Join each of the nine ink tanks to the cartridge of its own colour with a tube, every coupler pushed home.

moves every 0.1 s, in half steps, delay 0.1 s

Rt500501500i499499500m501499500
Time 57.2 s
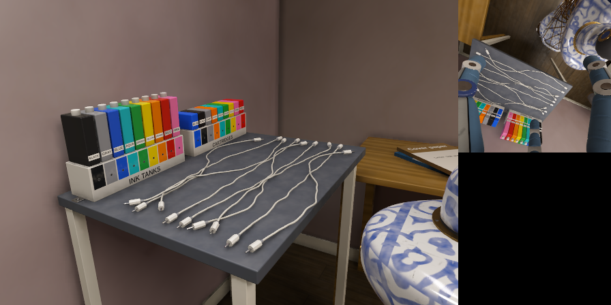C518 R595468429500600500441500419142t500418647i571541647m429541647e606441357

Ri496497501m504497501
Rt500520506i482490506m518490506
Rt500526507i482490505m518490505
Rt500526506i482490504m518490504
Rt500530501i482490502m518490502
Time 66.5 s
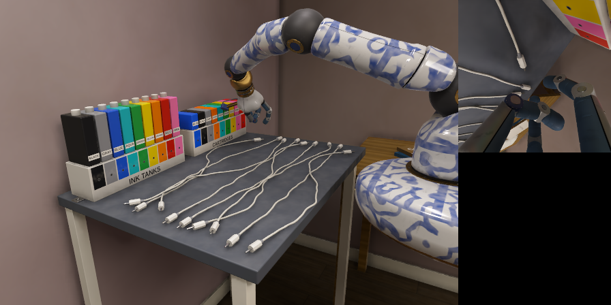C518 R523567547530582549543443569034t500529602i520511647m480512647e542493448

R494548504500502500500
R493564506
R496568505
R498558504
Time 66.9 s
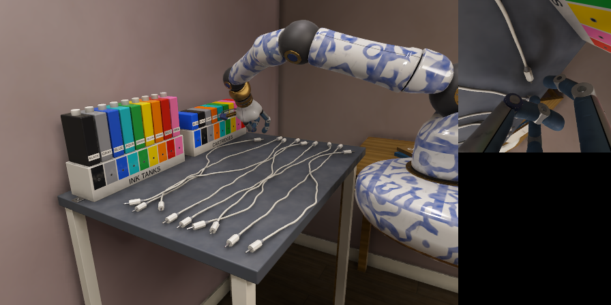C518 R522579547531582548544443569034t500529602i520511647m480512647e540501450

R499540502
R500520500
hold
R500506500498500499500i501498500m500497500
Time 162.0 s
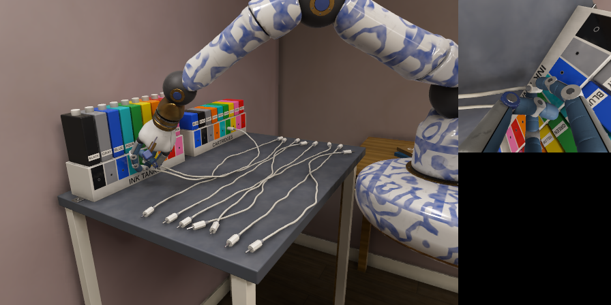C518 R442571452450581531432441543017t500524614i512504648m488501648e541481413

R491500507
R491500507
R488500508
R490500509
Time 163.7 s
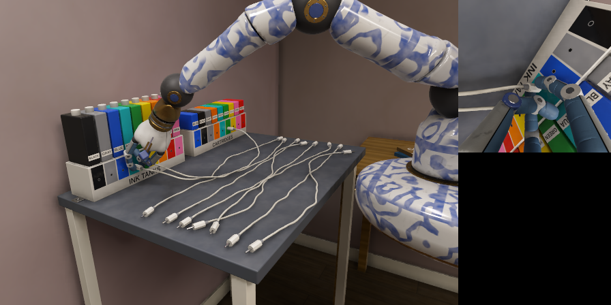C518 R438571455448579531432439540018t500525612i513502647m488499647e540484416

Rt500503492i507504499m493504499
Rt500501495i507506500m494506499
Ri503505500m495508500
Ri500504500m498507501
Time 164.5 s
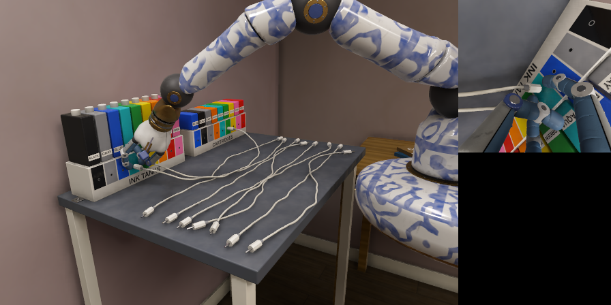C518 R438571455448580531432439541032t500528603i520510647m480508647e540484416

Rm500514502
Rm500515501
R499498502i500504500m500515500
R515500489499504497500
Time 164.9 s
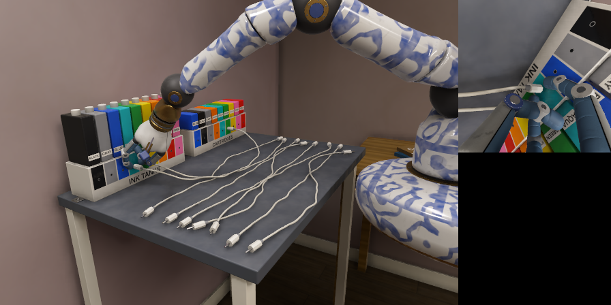C518 R438571454448580531432439541033t500528603i518513647m481512647e540483416

R533502477496508494500i502497500m498499500
R528502479496506494500m497490500
Rm499491500
R502502501i500499500
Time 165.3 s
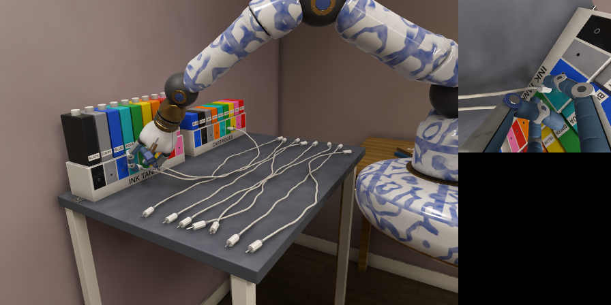C518 R443572451452582531432442545034t500528603i520511647m479510647e542480413

Ri499501500m502501500
Ri491496500m509497500
Rm510496500
Ri490495499m510495499
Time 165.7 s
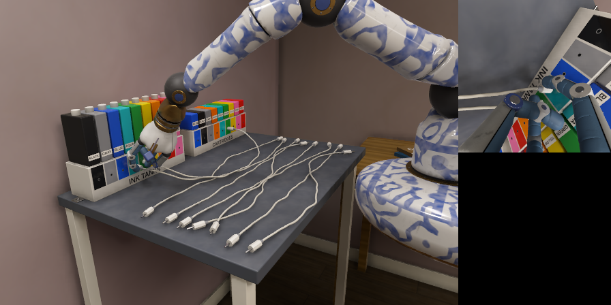C518 R443572451452582531431443545025t500528603i515508647m485508648e542481413

Ri489494497m511494497
Rm508495497
Ri488493495m509495496
Ri486493492m514493492
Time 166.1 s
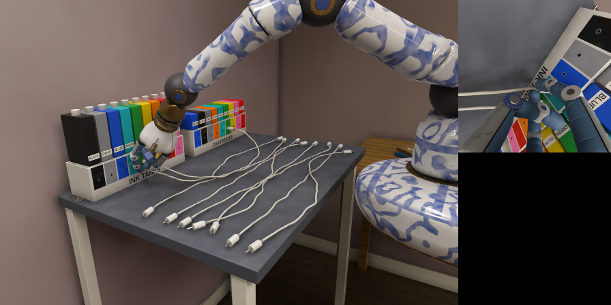C518 R443572451452582531431443545016t500528603i509504647m490504647e542481413

Ri484494490m517494490
Rt500500499i483495490m517496490
Ri482497490m518497490
Ri481498490m519499490
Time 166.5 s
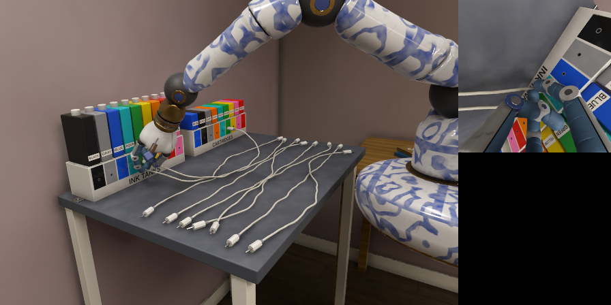C518 R443572451452582531431443545014t500528602i507502646m492502646e541481413

hold
hold
hold
R491496505
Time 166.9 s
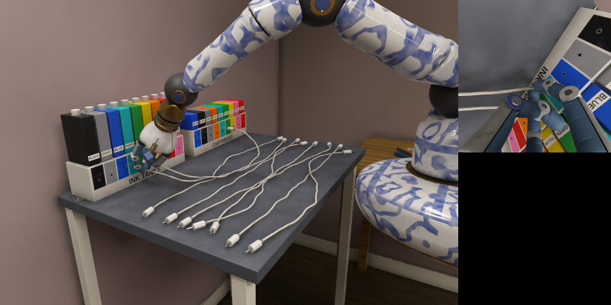C518 R443572451452582531431443545014t500528602i507503646m492503646e542481413

R482494512
R473494517t500499498i496501498m507500497
R470494520i494505497m511505496
R470494520i492511498m514507496
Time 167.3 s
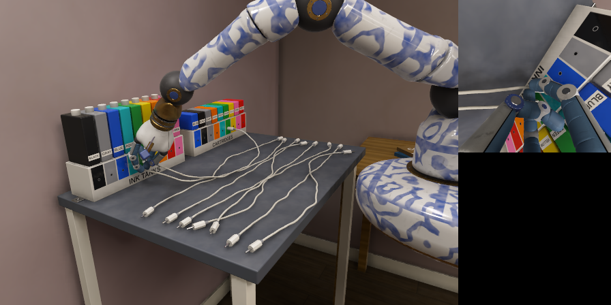C518 R440571453453583531431443545017t500528600i508494643m491493643e540484415

R472494521t500500501i493511500m513507497
R476498516i493511501
R477502514t500501502i494512504m511509500
hold
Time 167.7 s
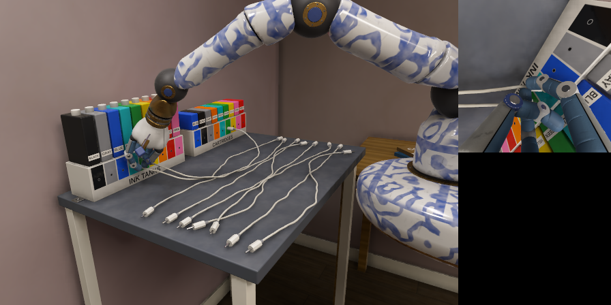C518 R438570454453583531431444545022t500528601i509489641m491488641e539486417

R485506511
R497508503
R512508492
R523508486
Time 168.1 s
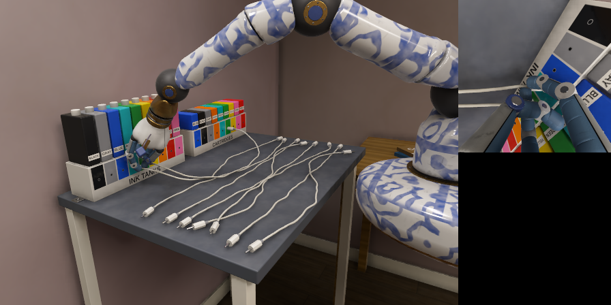C518 R440571453452582531431443545017t500528602i509495645m492494644e540483416

R528508484
R521506487t500499499i490506496m507508497
Rt500500499i488503494m506506496
Ri486498493m506502496
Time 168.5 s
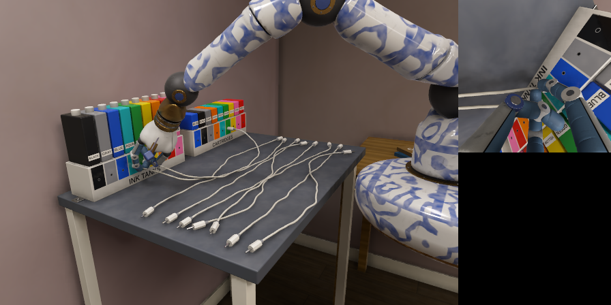C518 R443572451452582531431442545019t500528601i509510648m492508647e542480413

Rt500500501m510496493
Rm514490490
Rt500497508i499505498m502498497
Rt500488519i505509499m493505499
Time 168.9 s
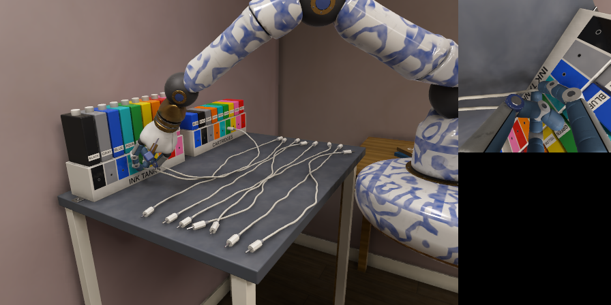C518 R443572451452582531431443545018t500528604i508510648m492507646e542480413

Rt500487520i504509499m494506499
Rt500488516i506507499m492506501
Ri510504501m494503502
Rt500497505i508497501m495500502
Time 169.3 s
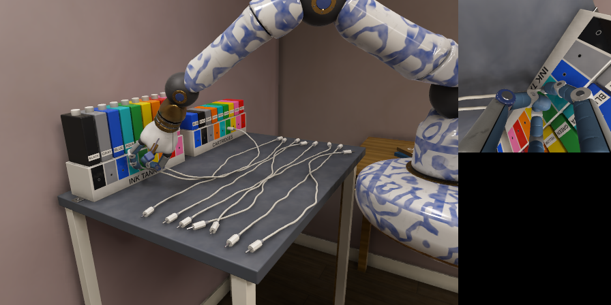C518 R444572451452582531431443545023t500513626i514519646m484514646e542480413

Ri505494501m497498501
Rt500499502i502494500
Rt500499503i500496500m499499500
Rt500499501
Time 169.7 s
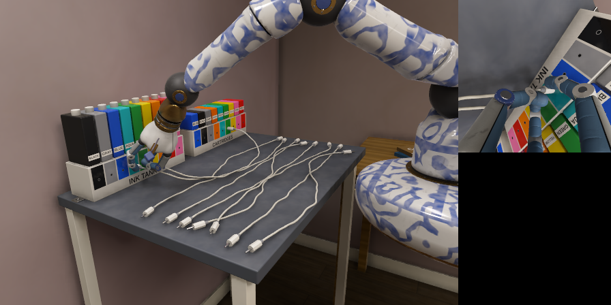C518 R444572451452582531431443545022t500511629i520513647m481512647e542480413

Rt500501498
hold
Rt500501497
R504498502
R520482504500504500500
R544466509502508501500
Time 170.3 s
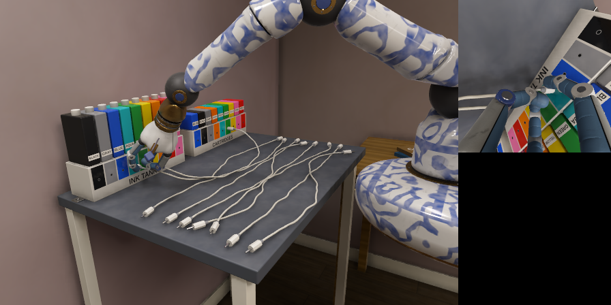C518 R444572451452582531431443545022t500513626i519512647m481512647e543478412

R565462527502518501500
R573466548501530503500
R574476561503536503500
R573482565504540502500t500499501
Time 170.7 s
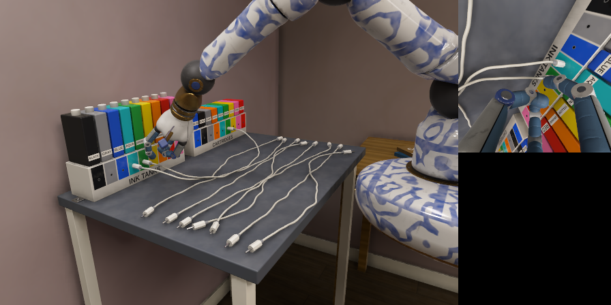C518 R456565457455581538439441553022t500513626i519512647m481512647e549471408

R570488568504540502500
R569490569504540502500e504498484
R568492571504542502500t500500502e500502489
R566494570506540500500
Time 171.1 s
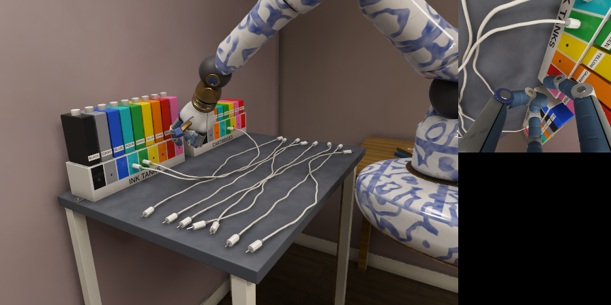C518 R473562473468579552459439568022t500512627i519512647m481512647e551468404

R565496572506540500500t500500502
R565498572504540500500
R563496573504540500500t500500498
R563498573506540500500
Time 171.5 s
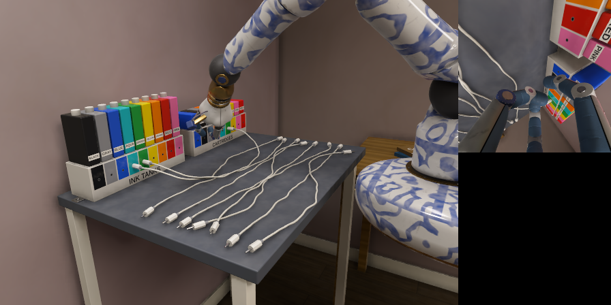C518 R488561489484577562481436575022t500512629i519512647m481512647e549471404

R563498573506540500500t500500498
R565498574504540500500t500500498
R565500574504540500500
R564502572504538500500
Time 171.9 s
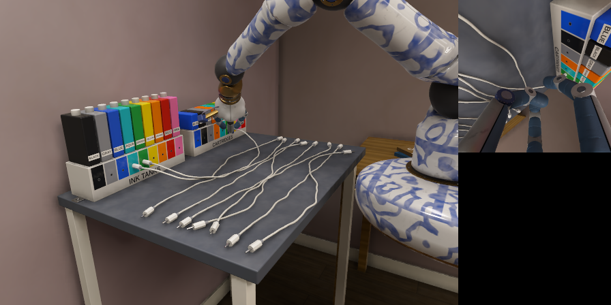C518 R500560503500575566501434575022t500512627i519512647m481512647e546475406

R564500572505538498500
R563500573505538498500
R564502576505540498500t500500501
R563504573505540498500
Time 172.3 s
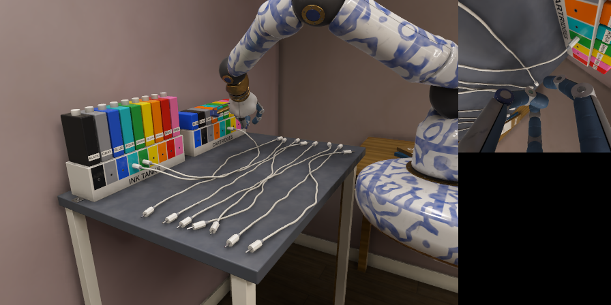C518 R516561520522573565524431569022t500512626i519512647m481512647e540483418

R563506573503538497500t500500501
R564506576503538497500t500500501
R566510577503538497500t500500502
R565514574505538498500
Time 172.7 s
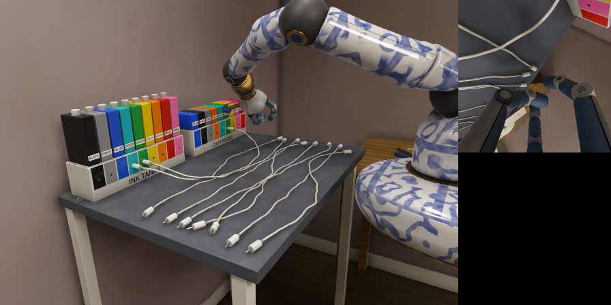C518 R530562536542570557541429557022t500512627i519512647m481512647e538493434

R556524564503528499500t500500502
R544530551503518499500t500500501
R526522530t500500498
R509508510500502500500
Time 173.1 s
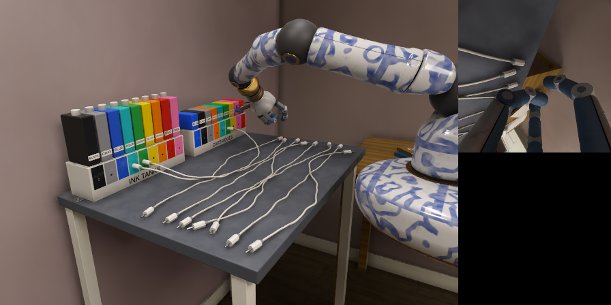C518 R542567549553569550550427547022t500512629i519512647m481512647e539501446

Rt500500498
Rt500500499
Rt500507492
Rt500515485
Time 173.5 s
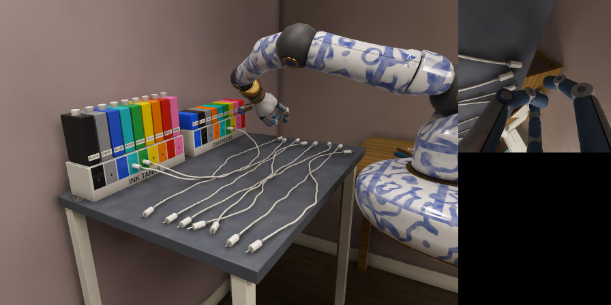C518 R542567549553569549550428547022t500512626i519512647m481512647e539501446

Rt500513485
Rt500508489
Rt500503493
Rt500501495
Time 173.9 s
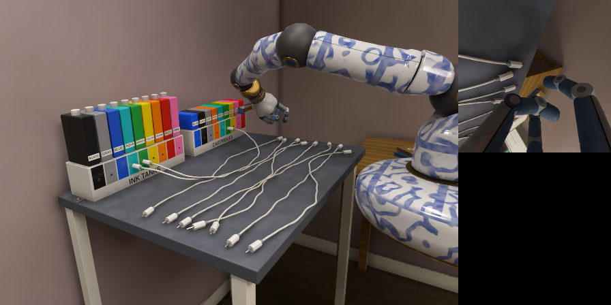C518 R542567549553569550550428547032t500526610i519512647m481512647e539501446

Rt500501495
Rt500501495
hold
hold
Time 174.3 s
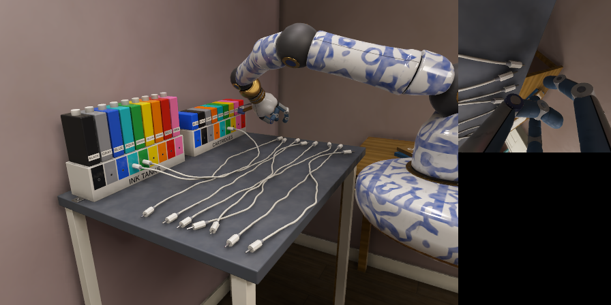C518 R542567549553569550550428547033t500528603i519512647m481512647e539501446

hold
R488520493492500510500t500500501
R475540487483500519500
R471552486481498520500
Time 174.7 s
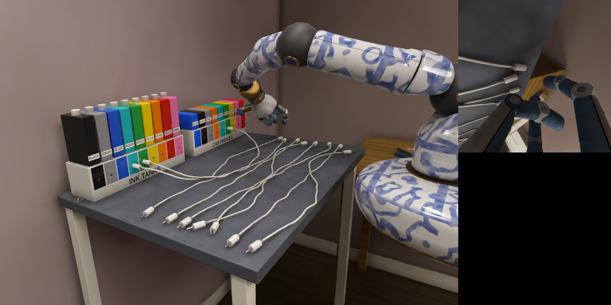C518 R540570548550573547553432550033t500529602i519512647m481512647e539501447

R475558487484498517500
R484554491491500511500
R495542496496500505500
R506524500
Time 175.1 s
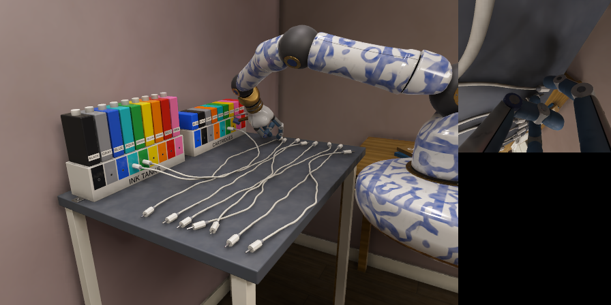C518 R535583546542582540559442557033t500529603i519512647m481512647e541503452

R517508507
R524502514
R525500519i501499499m498499500
R521498513i502498499m497499500
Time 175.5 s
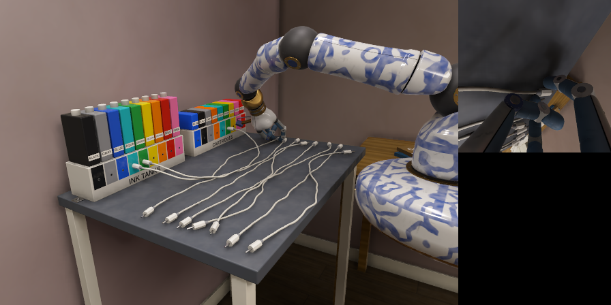C518 R539584548541582540559443557033t500529603i519512647m481511646e542502453

R515498506m496499501
R507498503
Ri500501500m498500501
R500498500i499501501m500501501
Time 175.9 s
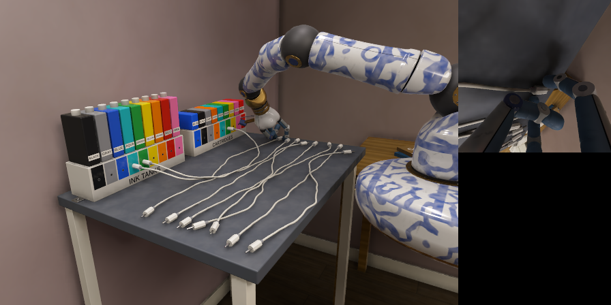C518 R541583549541582540559443557034t500528603i521510646m478511647e542502454

Rm502502501
Rm503502500
Rm502500499
hold
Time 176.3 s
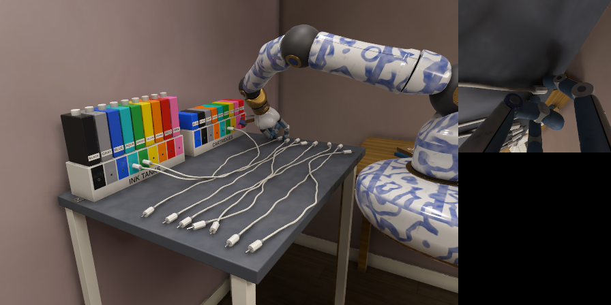C518 R541583549541582540559443557034t500529603i520511647m481512647e542501454

hold
Ri492496500m507495500
Rm508495500
Ri491495499m509494499
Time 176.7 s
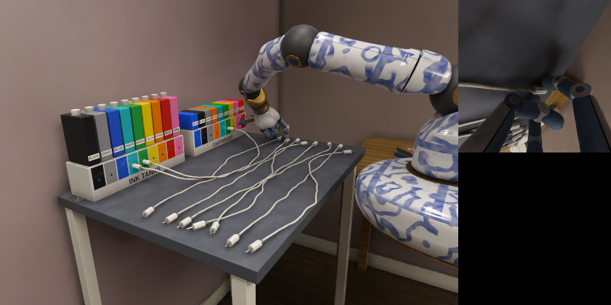C518 R541583549541582540559443557028t500528603i517510647m484510647e542501454

Ri491494499m510494498
Ri491494498m510493497
Ri490493497m510492496
Ri489493495m510493495
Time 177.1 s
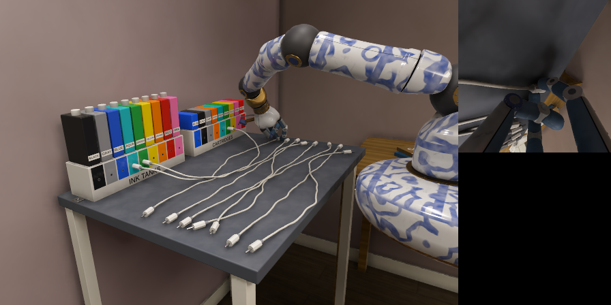C518 R541582549541582540559442556021t500529603i512506649m488506648e542501454

Ri489494495
Rm510495495
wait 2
R492504508498490499500m511495495
R486500514498484499500
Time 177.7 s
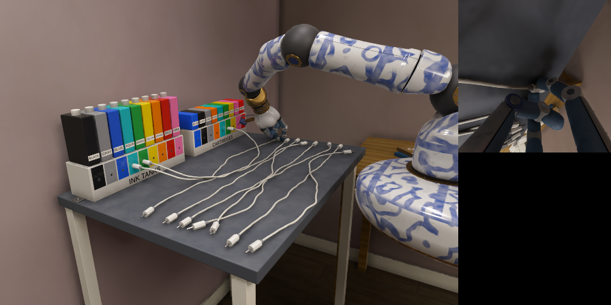C518 R541582549541582541557442558020t500528603i511505648m488505648e542501454

R487500512499488502500
R496502505
R500502500500498500500
hold
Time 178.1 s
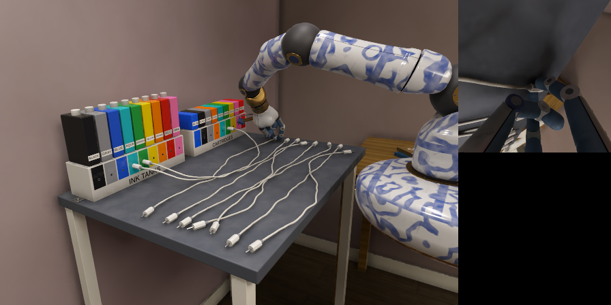C518 R539582551538582543554443561019t500529603i511503648m488503648e543500454

Rt500496507i507504500m494504500
Rt500486523m493504500
Rt500485523i507504499m493504499
Rt500487518i508505500m492505500
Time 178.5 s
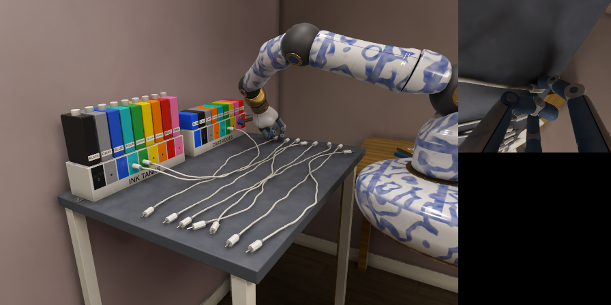C518 R539582551538582543554443561020t500517622i517507648m483506647e543501454

Rt500493510i504504500m496504500
Rt500496506i501503500m499503500
Ri499502499
Rt500501498m501501499
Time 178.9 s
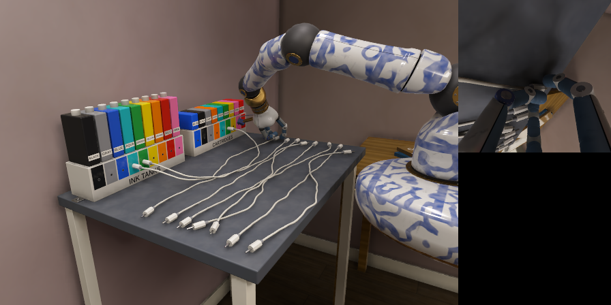C518 R539582551538582543554443561021t500510633i521510647m479510647e543501454

hold
hold
hold
hold
R502482501t500500499
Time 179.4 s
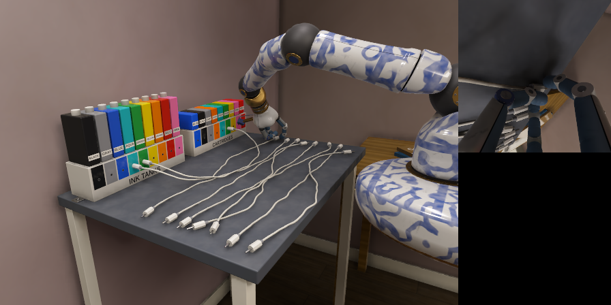C518 R539582551538582543554443561022t500511630i520511647m480511646e543501454

R503464499503500499500t500501497
R503460499510500491500
R501466498517500485500t500501497
R502470496520500482500
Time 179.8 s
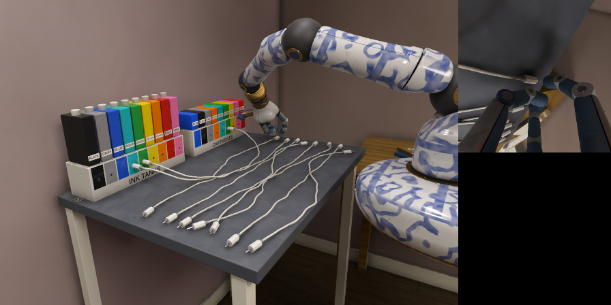C518 R539576551541578547552438559022t500512627i520511647m480511646e541499450

R503472497518500483500t500500499
R503482497511500489500
hold
hold
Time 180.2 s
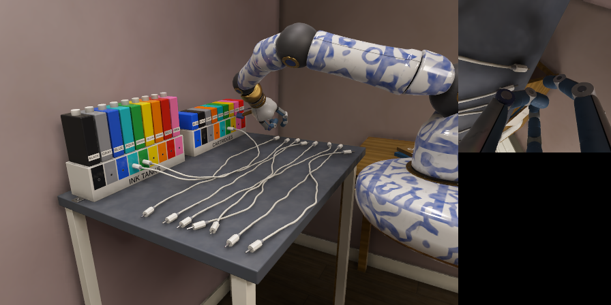C518 R540571550548569554546428552023t500513626i520511647m480511646e538501445

Rt500500501
R499502502
R497518501500502500500
R496536500t500499501
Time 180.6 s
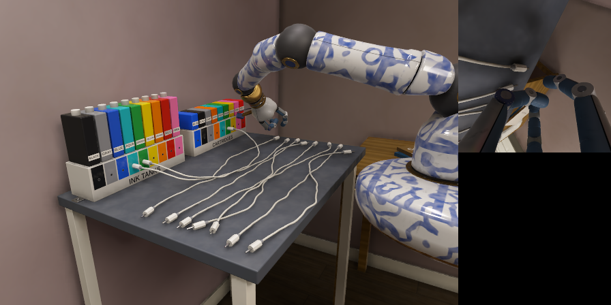C518 R540572551548569554546428552023t500513627i520511647m480511646e538502446

R496548500500502500500
R496548500500502500500t500499502
R497542501
R500530500
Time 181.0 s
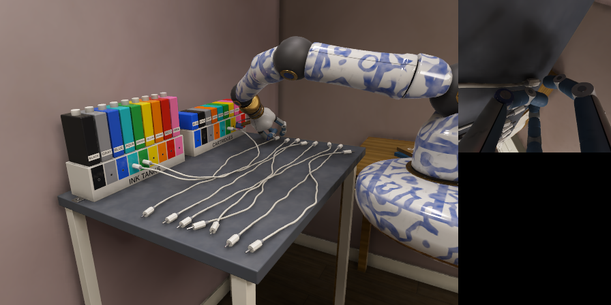C518 R539581551549569553546427551022t500511629i520511647m480511646e537508447

R500516500t500501498
Rt500498499
Rt500493502
Rt500494501
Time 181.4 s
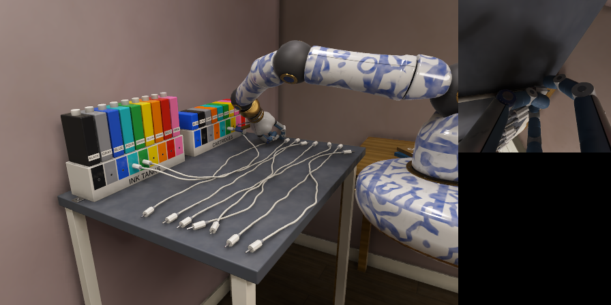C518 R539583551548569553547428551023t500513626i520511647m480511646e537510448

Rt500497499
Rt500497499
Rt500500499
Rt500500501
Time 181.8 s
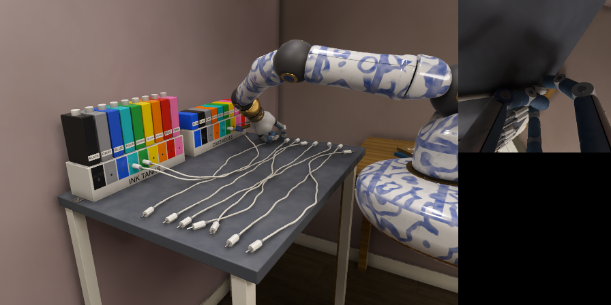C518 R539583551548570553547428551023t500513622i520511647m480511646e537509448

Rt500500503i497498500m503499500
Ri492496501m508496501
Rt500498503i492496500
Rt500498504i490495499m509495499
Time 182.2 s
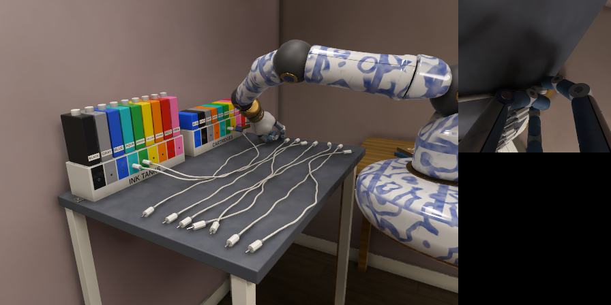C518 R539584551548570553547428551016t500514624i514508648m485509648e537510448

Ri489493497m511494497
Ri489493496m512493496
Rt500498503i488493494
Rt500499502i488493494
